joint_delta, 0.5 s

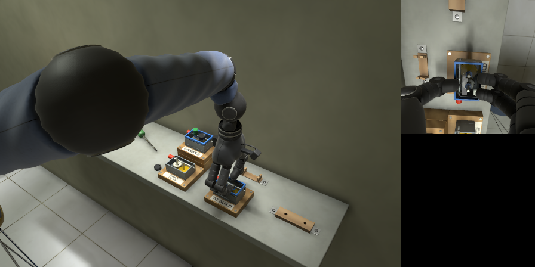R joints -16 119 1 110 -65 21 -61, 585 -661 64, 0 0 -100, -100 0 0, 29, tips 0 -27 158, 15 25 160, -15 25 160. Torso joints 614. Base. Camera 0 -1021 758, 63 49 -60, 59 -81 -4

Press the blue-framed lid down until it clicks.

R483495502497511490500499t500502499i500499499m500499499 B500500500
